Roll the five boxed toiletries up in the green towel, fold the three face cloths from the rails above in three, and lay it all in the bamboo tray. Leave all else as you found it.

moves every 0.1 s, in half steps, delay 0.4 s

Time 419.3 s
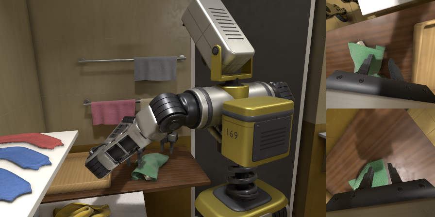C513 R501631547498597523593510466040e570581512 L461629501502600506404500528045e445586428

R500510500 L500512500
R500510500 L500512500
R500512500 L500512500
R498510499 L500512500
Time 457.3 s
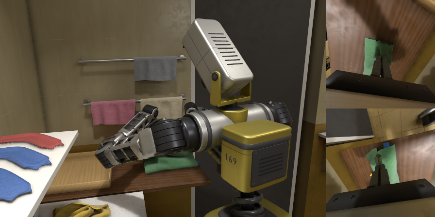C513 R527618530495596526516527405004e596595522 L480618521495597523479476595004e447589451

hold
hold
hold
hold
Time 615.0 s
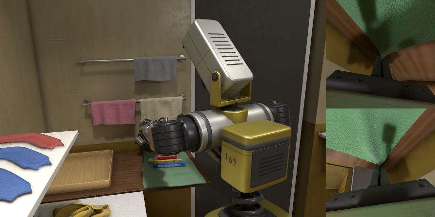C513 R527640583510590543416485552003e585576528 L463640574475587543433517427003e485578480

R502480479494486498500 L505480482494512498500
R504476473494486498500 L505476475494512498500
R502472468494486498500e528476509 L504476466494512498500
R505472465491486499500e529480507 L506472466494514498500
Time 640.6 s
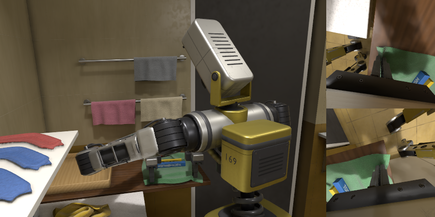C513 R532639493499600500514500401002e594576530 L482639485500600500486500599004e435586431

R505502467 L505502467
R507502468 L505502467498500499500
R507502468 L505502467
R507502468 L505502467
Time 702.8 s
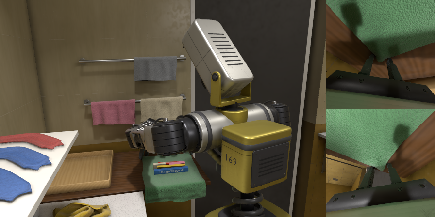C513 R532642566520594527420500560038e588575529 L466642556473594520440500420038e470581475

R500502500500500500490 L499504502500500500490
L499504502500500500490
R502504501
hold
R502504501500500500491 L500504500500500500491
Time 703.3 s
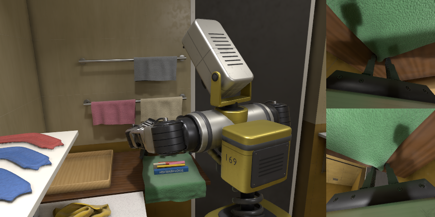C513 R532642567520594527420500560018e588575529 L466642556473594521440500420018e470581475

hold
hold
hold
R499504502500500500495 L499502502500500500495
hold
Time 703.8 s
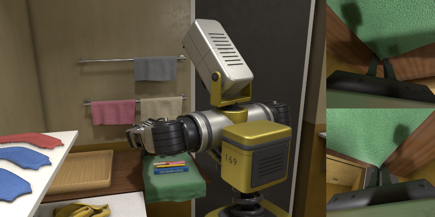C513 R532642566520594527420500560008e588575529 L467642556473594521440500420008e470581475

L497504501
hold
hold
hold
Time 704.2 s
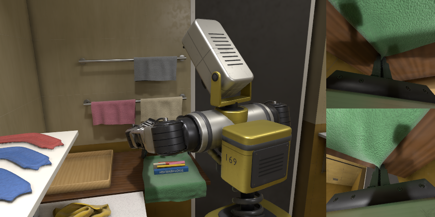C513 R532642566520594527420500560003e588575529 L467642556473594521440500420003e470581474

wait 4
R499500502 L499500502503500499500
R499496504502500501500 L498496503
R498492506506498502500 L497490505506502502500
R498490506506498502500 L498488506508502503500
R498494506505498503500 L499492504507502500500
R497498508503498502500 L498498506506502499500
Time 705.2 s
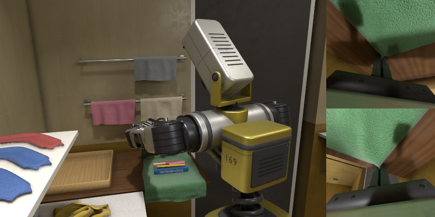C513 R532642567520594527420500560003e588575529 L466642556473594522440501420003e469581474

R499500509503498502500 L498500511507502500500
R498500511504498501500 L498500511506502502500
R497500512506498502500 L497500512506502502500
R495500514505496503500 L497500515506504499500
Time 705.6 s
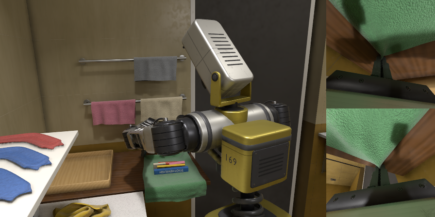C513 R532641568519593531420496559003e589575529 L466641557473593526439504421003e467581473

R497500515 L496500517506504499500
R496500517503498502500 L496498517507502500500
R495500518505498503500 L497498519507502500500
R494500520505496503500 L495500518507502500500
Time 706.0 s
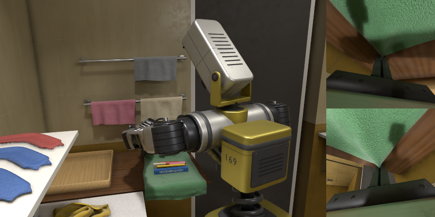C513 R531640570517592535419493558003e589575529 L466641560473591531438507422003e467582473

R494500523505498503500 L495500521507504500500
R493500522504498501500 L494500523506504502500
R494500523504498501500 L495500525506502499500
R493500524505496503500 L494500527506502499500
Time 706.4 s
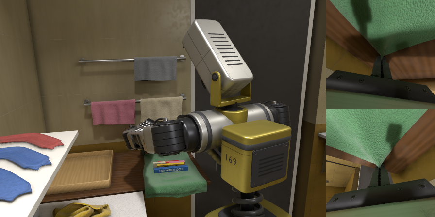C513 R530640573514592537418490556003e589575529 L465640563474590535436511424003e468582473

R493500524 L495500525507502500500
R493500522503498502500 L494500523506502502500
R494498515503498502500 L495500518504502501500
R497500512 L498500513
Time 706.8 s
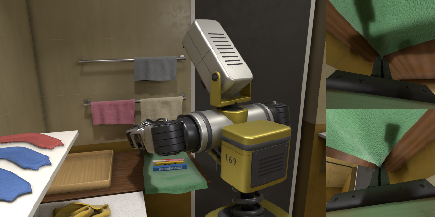C513 R529640578513591540417488555003e587575529 L464640568475588539435514426003e472581475

hold
hold
hold
hold
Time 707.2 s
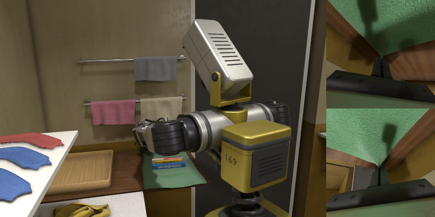C513 R528640583510590542416485553003e585576528 L463640573475587543433517427003e479580478

R500498500 L500498500
R499494497502500501500 L501496498
R501490496504500501500 L501492496500502500500
R500488493503498499500 L502488494500504500500
R499484487500492500500 L502484489498506499500
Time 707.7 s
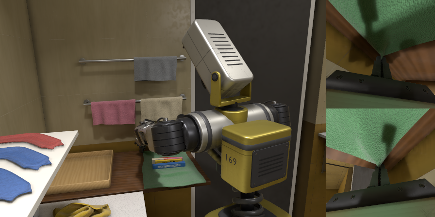C513 R528640583510590542416485553003e585576528 L463640573475587543433517427003e479579479

R501478481497488501500e520482509 L504480483497510498500
R504474476496486499500 L505474479494514498500
R502474472495484497500 L505472475494514498500
R503474471495484497500 L505472472494512498500
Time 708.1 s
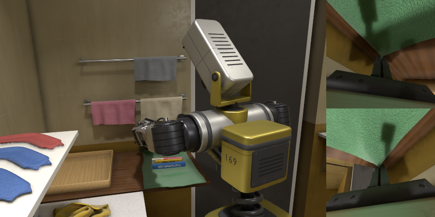C513 R528639582510589544416484552003e586575529 L463639573476587544432517428003e476580477

R503472471496484499500 L506472470493512500500
R506472470494484498500 L506472473493514500500e467482485
R505472472492484497500 L506472473493516500500e470482487
R502472472491482496500 L505474472488516499500
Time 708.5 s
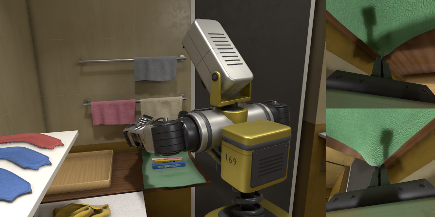C513 R528634578506590543411485543003e592571530 L464633568480588543427516434003e467579473

R503472471488482497500 L506472473488518499500
R503472471488482497500 L506472473488518499500
R503470471488482497500 L506474473488518499500
R501472469488482497500 L505474472488518499500
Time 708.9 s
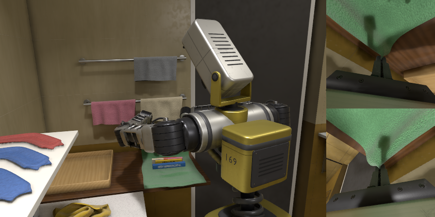C513 R529627571502592540406488533003e597568531 L465627562484590540420512441003e460577470

R504476469488482497500 L506476470487518501500
R504476469488480497500 L507478468486520500500
R504478466488476497500 L508480467486522500500
R503480463489476495500e512484501 L507480464486522500500
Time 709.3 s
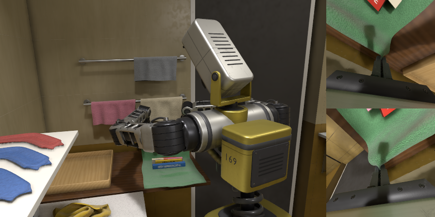C513 R529620564499595531402493519003e600565532 L467621556490594533413508452003e455573467

R504480462489476495500 L507480461486524500500
R505482460487476494500 L509484462484524502500
R505488460486474495500 L509488462484524502500e492484494
R507496461489474495500 L509496462486522500500
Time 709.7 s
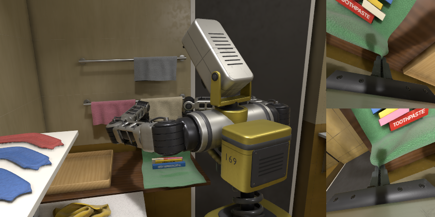C513 R530616557497598522400496504003e602562532 L468616549494597525406503466003e453571465

R506500463491476496500 L506500463488522499500
R505504460492478497500 L506508463490524500500
R505506460492478497500 L506508463490524500500
R505508460493476496500 L509508462490522500500
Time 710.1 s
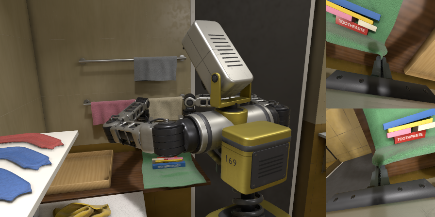C513 R531612548498599513401499486003e604560532 L470613540497599515402500482003e450569464

R506510463492476494500 L507510464490522500500
R504512466492478497500 L507514468492522502500
R504514469494478498500 L505514472493520500500
R505516472497478498500 L505516472496520499500
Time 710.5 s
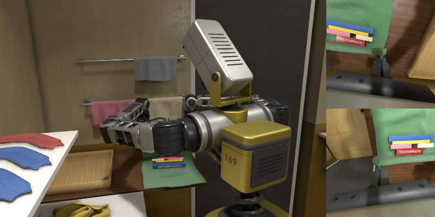C513 R532613540498600507405500469003e605561532 L471614533499600508400499499003e448570461

R505520472498480499500 L505520475497520501500
R504522473498480499500 L506522477497518501500
R504524476497480498500 L505522479497518501500
R502524479497480501500 L503522481497518501500
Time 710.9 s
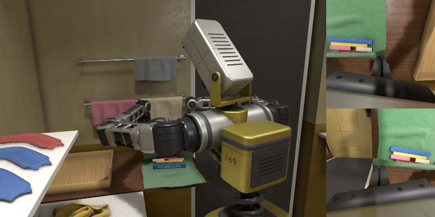C513 R533616533499600502411501454003e605563532 L473617526500600503401499515003e445572458

R502524482497482501500 L502524482497516501500
R504524483498484499500 L503524485498516499500
R501524484501484498500 L502524487500516500500
R501526484500484500500 L501524488500514500500
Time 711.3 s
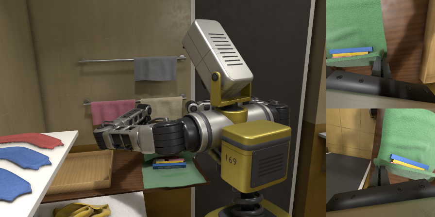C513 R533621527500600501419500442003e605566531 L474621521500600501404500529003e444574455

R502526487500486500500 L502526489500514500500
R501524491500488500500 L500524493500514500500
R500524493500486500500 L499522494502512501500
R502524494500488500500 L501522496502510501500
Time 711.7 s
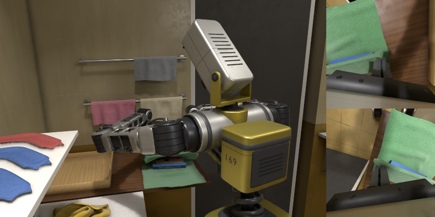C513 R533626524500600500427500432003e605569531 L475626518500600500408500540002e443577453

R501522496500492500500 L501522496500508500500e499504497
R501520498500492500500 L499520497500508500500
R501522498500492500500 L499518497500506500500
R502520497500494500500 L499516497499506502500
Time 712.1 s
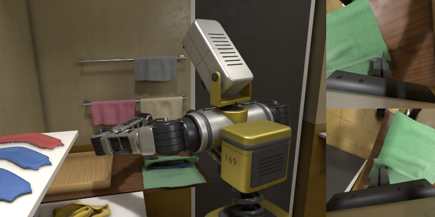C513 R533631522500600500433500425003e605571531 L475631516500600500412500548002e442579451

R501516498501494498500e497500501 L500514500499506502500
R500512500e499494502 L500510500
R502506501500498500500e500498500 L498508499500502500500
R502504501
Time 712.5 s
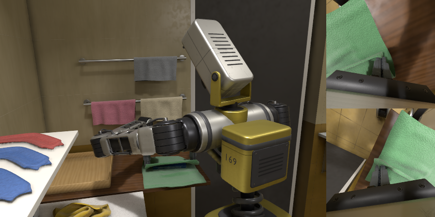C513 R533636521500600500437500422003e605573530 L476636515500600500415500552002e442580451

R502502501
hold
hold
R500504500 L500504500
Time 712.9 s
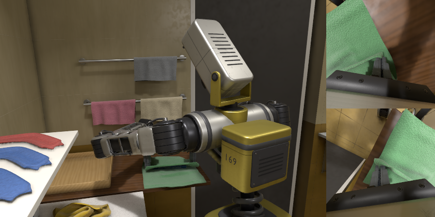C513 R533637521500600500439500421003e604573531 L476638515500600500416500555002e443581451

R501508498 L500508500
R499510497 L501510498
R499508497500500500513 L501508498500500500514
hold
hold
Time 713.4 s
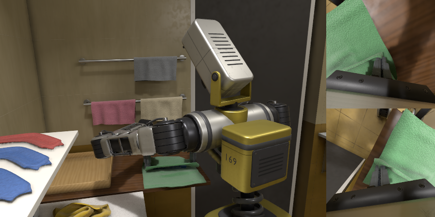C513 R533638521500600500439500421003e604574530 L476638515500600500416500555002e443581451

L502500501
hold
hold
R499500502500500500504 L500500500500500500504
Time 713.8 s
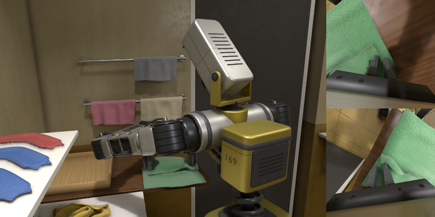C513 R533640520500600500439500421016e604574530 L476640515500600500416500555016e443582451

L500498500
R500498500
hold
hold
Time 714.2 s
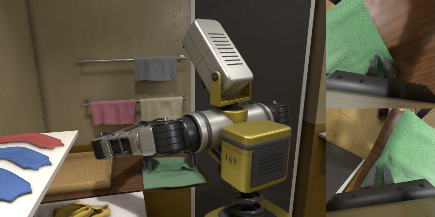C513 R533640520500600500439500421016e604574530 L476640515500600500416500555016e443582451

hold
hold
hold
hold
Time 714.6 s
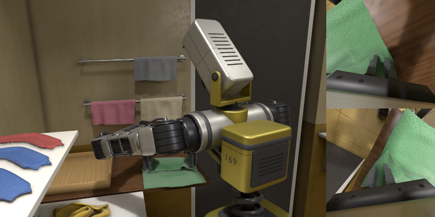C513 R533639520500600500439500420020e604574530 L476640515500600500416500555020e443581451

Le505520496
Le512538493
Le514542493
Le515536496
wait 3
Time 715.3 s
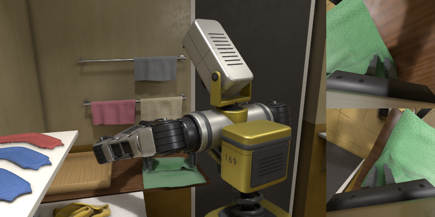C513 R533639520500600500439500421020e604574530 L476639515500600500416500555020e444585450

R500492500 L500490500
R500482500500500500503 L500482500
R499474502 L500474500
R499470502 L502470501502500501503
R500468500 L502468501
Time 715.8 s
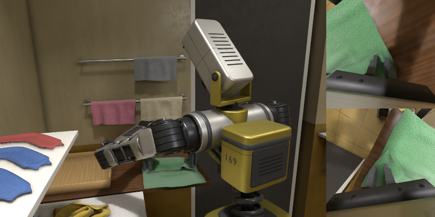C513 R533639520500600500439500421020e604574530 L476640515500600500416500555020e446590450

R499470497500498500500 L501470498500502500500
R498476496500490500500 L502476494498510499500
R498482492499482497503 L502482489500520500503
R498486477499476497500 L505484479500528500500
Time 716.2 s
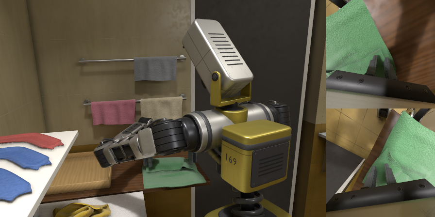C513 R533634521500600500439500421023e604572531 L476635515500600500416500555023e445588450

R499488466500472500500 L508486467499530502500
R501488460500470500500 L509490455499532502500
R500490457500468500500 L509492451500532500500
R499494456500470500500 L509496451500532500500
